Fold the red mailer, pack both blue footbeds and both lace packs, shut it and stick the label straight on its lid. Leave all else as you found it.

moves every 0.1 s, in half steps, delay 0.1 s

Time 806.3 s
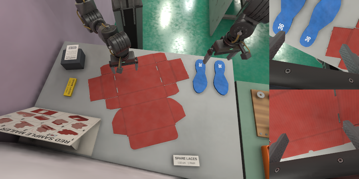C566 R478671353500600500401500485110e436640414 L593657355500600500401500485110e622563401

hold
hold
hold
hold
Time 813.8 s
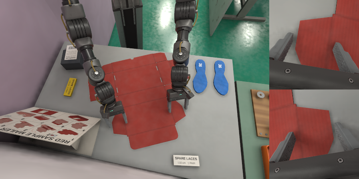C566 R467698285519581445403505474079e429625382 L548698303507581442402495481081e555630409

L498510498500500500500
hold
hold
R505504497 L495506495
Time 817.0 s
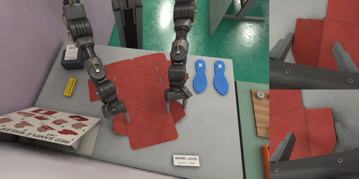C566 R471692285520580444404506474079e429626383 L544691301507581441402494481079e554630409

R556468517503494494500 L443468487499506506500
R556474515503492490460 L444472485499508508460
R549492511502492490460 L449490488498508510464
R541510508502492490462 L459510490496508512466
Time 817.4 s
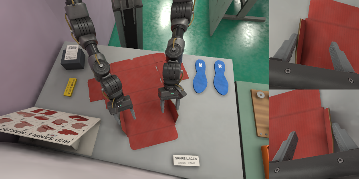C566 R482685287525580446405510471062e433626385 L534685299502580440402491484058e550630407

R535532507502492490500 L465532493497508510500
R532544505502494490500 L471544492498508510500
R523548506503494492500 L477548494499506508500
R516544502503496492500 L482544497499504508500
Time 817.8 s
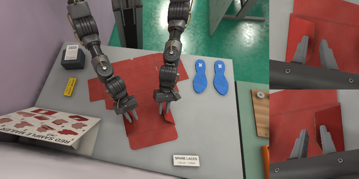C566 R489690289533579448407516466024e437624383 L526689297493579439402484489024e546628404

R508534503 L492536499
R502520502500498498500 L498522500499502504500
R502506502 L500506502500502500500
R500496502502500502500 L502496502502500498500
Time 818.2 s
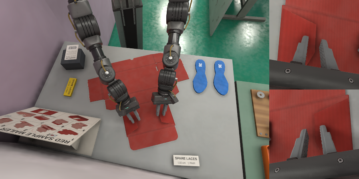C566 R491696289537578449409520464024e440621380 L524696297489578438402480492024e544626402

R492476499501504504500 L508476501503496496500
R483454495499506506500 L518454503503494494500
R463446492499506508500 L535446509503494490500
R449452488498506510510 L551452514502494490510
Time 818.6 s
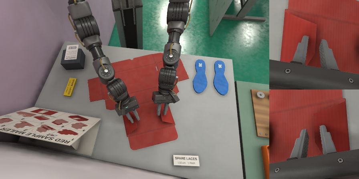C566 R489690289533579448407517466024e436625384 L526690297493579439402483489024e547629405

R448472486498506510500 L553472512501494492500
R457490487499506508520 L545490509503494492520
R469502491499506506500 L534500505501494492500
R481504495497504504500 L520504503501496494500
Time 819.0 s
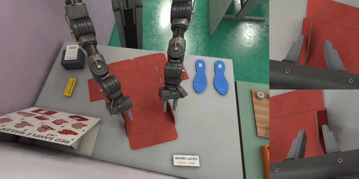C566 R480685287526580446405511470040e432626384 L536684300500580440402489485044e551630408

R490504500 L510504503
hold
R500500500500500502500
hold
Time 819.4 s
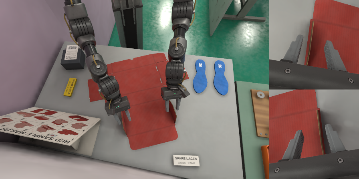C566 R477685286524580445405509471044e431627385 L538685300503580440402491483044e552630408

hold
R485506534502502502511 L495508536502498498511
R470512566504502503522e459542556 L491514571504498499522
R459518585505504505500 L492520594507498497500e523538576
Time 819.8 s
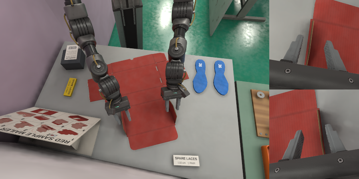C566 R477686288523581445404508472044e430628386 L538686302504581441402492483044e552631410

R455516580503504505526 L498518593505498497527
R449526571 L511528585
R440534560502500502507 L526534579502500498507
R435534553 L535534574
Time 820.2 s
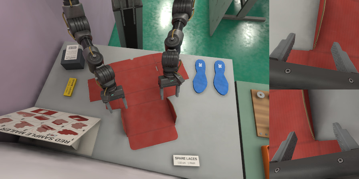C566 R466691306519583447404506474079e417638404 L539691323506582444402494481080e559640430

R438530547500502502500 L534530570
R459520532 L523520546500498500500
R484506512 L509508518
hold
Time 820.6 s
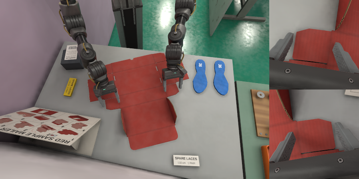C566 R456695314518583447403505475080e411640411 L545696334506583444402495481080e563642439

hold
hold
hold
hold
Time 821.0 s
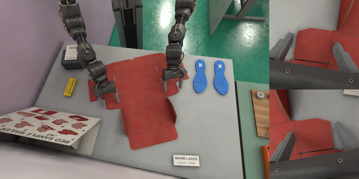C566 R456696313518583447403505475080e411640411 L545696334507583444402495481080e563642439

L500498502
R502500500
hold
hold
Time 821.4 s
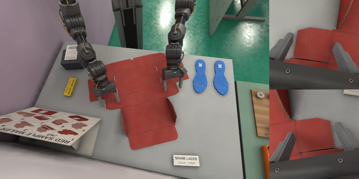C566 R456696314518583447403505475080e411640411 L545696334507583444402495481080e563642439

hold
R500506502 L498506502
R502512502 L498512500
R502514502 L496514499
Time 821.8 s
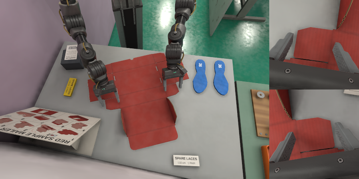C566 R456696314518583447403505475080e411640411 L544696334507583444402495481080e563642439

R502510500 L496510499500500498500
R502506500 L494506499
R502506502 L492502499
R506504503 L488500498
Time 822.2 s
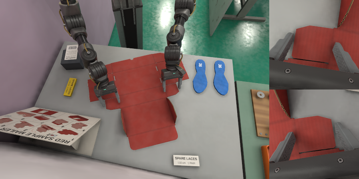C566 R456698314518583447403505475080e411640411 L544698334508583444402496480081e562642438

R508502501 L488500498
R510500502500498498500 L494494497
R514498502500498498500 L492486497
R514492504 L492478497500502502500
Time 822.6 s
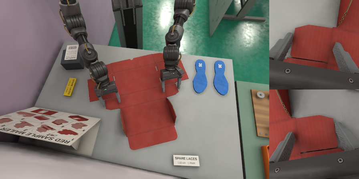C566 R456699314518583447403504475081e411640411 L543698334508583445402496480081e562642438

R514486504 L488472496
R514480504 L484466496
R514474504 L479462495
R517468505 L473462494
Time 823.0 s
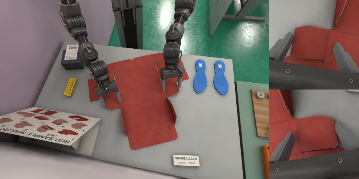C566 R457696315517583447403504475081e412641412 L542693334508583445402497480082e562642438

R522466503 L473468494
R528464504 L492486499
R528468504 L516508502
R506486501 L524530504
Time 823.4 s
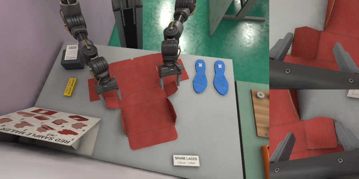C566 R460688315517583447403504475080e413641412 L540687334508583445402497481081e563641437

R481510495 L519540505
R469544493 L514544504
R471568494 L510540503
R482552497 L506526503
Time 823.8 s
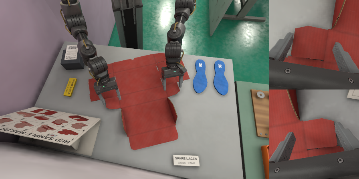C566 R457693314518583447404505474080e412641412 L544695334507583444402496481080e562642439

R494518499
L502502500
hold
R500500500
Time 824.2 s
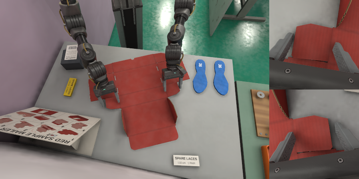C566 R456697314519583447404505474080e411641412 L545697335507583444402495481080e562642439

hold
hold
L500500498
hold
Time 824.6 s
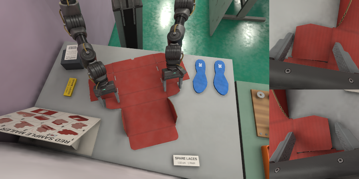C566 R455698314519583447404505474080e411641412 L544697334507583444402495481080e562642439

hold
hold
R520502503 L491504495
R536502505500502500500 L483504491
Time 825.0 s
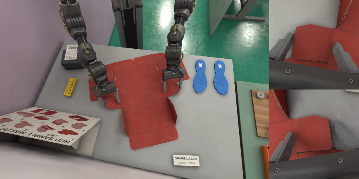C566 R456698314518583447404505474080e411641412 L544698334507583444402495481080e562642439

R526490504 L489488494500502502500e503498494
R514474504500498498500 L492472499
R521460507501496496500 L482458497499504504500
R529454508501496496500 L471452494499504504500
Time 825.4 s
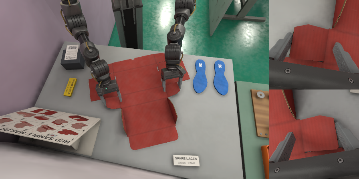C566 R459694315518583447403505476080e413641412 L543694333507583444402495481081e562642438

R543454513501496496500 L457452489499504504500
R554460514503496494478 L445460488499504506477
R561464513503494492500 L439464487499504508500
R561470511501494492460 L437470486499506508460
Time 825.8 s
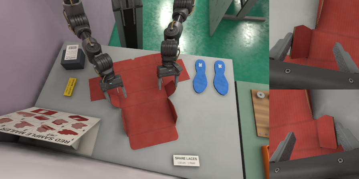C566 R470684317522583448404509473064e418641412 L532684331502583444402491484080e558641435

R557490513502494490472 L443488487498506510460
R549512511502494490474 L451512489497508510460
R541536508503492490500 L459536490497506510472
R537550508503492490500 L463550490497506510500
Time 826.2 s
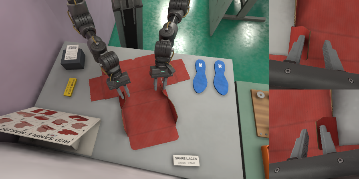C566 R479684319529582450406514469024e423641413 L523685329495582443402486488030e553642434

R529556506502494490500 L473554494499506508500
R517550505501496494500 L482550497499504506500
R509538505501496496500 L490538500499504506500
R504522503501498496500 L496522501
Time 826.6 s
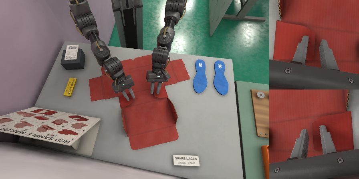C566 R485696320536580452408520465024e426641412 L518695327488580442402480492024e548641433

R500506502e494500497 L500508502
R498494502502502502500 L502498502502498498500
R490472497501504506500 L510474503505496495500
R481446493499504508500 L522448503503496492500
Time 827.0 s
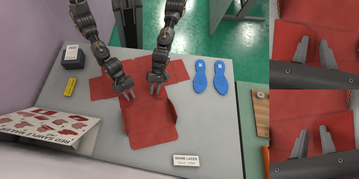C566 R484693320534581452408519466024e425641413 L518694328490581442402481491024e548642433

R459440492499506508500 L541438508501494492500
R441448489498506510510 L558446515502494490510
R439468487498506510500 L560468515503494490500
R448484486499506508520 L553486510503494492520
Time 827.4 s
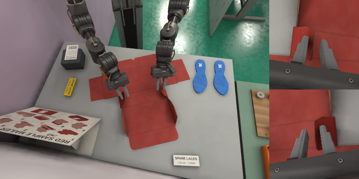C566 R474683318527582449406513470032e421641413 L528683330497582443402487487026e555642435

R463500490499506506500 L538500506503494494500
R477506492499504506500 L525506506501496494500
R488504496 L512504504
hold
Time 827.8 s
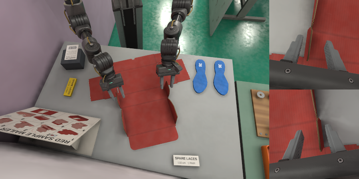C566 R469684317523583448404509472044e418641412 L534683331501582443402491484044e558642436

hold
hold
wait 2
R500502500 L500500500
hold
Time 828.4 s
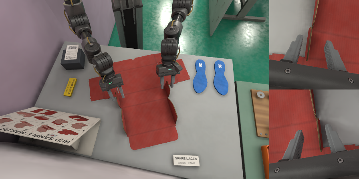C566 R468683317522583448404509473044e418641412 L534683331502582443402491484044e558642436

hold
hold
R490512541504502503513 L492514541506498499513
R477526584507504505524 L485526585510498498524
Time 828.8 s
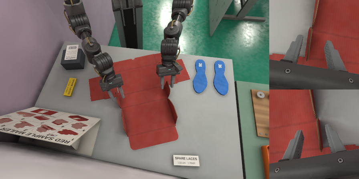C566 R468684317522583448404509473044e418641412 L534684332502583444402491484044e558642436

R467532608507504507500 L483530609510498498500e544504559
R464528606505502505516 L489526612509498497518e552500558
R459526599504502503500 L498524607
R452524592502502502505 L505524602502500498504
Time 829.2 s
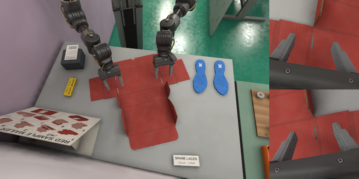C566 R462690338518586452403506475071e409643426 L531689354504586450402494482072e566642447

R446522591 L508522604
R445522593500500500504 L510520607500500500504
R447522595500500500500 L510520609
R450520590e433474567 L509520600
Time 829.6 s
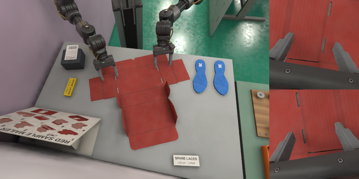C566 R449695360517586452403506476080e392641446 L534694378504586450402494482080e581639461

R468512554 L507514562
R487506518 L503506523
hold
hold
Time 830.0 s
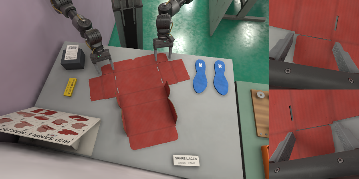C566 R445696367517586452403506476080e386638452 L534696387504586450402494482080e583638466

hold
R501504504 L498506502500500498500
R503510505500500502500 L496512501
R504512503 L496514499
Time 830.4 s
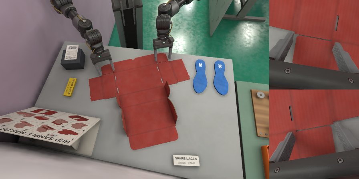C566 R445697367517586452403505476080e386638451 L534697387505586450402495482080e583638465

R504510501 L498512500
R506504503 L494506499
R510502503 L490502498e496502489
R510500502 L488502498
